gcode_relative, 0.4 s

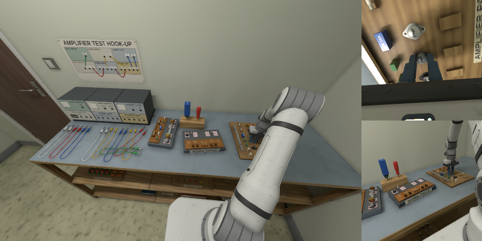R 569 -304 32, 0 0 -100, -17 -99 0, 19. Base. Camera 6 157 717, 73 6 -68, 9 -100 0

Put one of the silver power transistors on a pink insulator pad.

G91 G1 X0.2 Y0.0 Z13.7 A0.0 B0.0 C0.0 S9.7
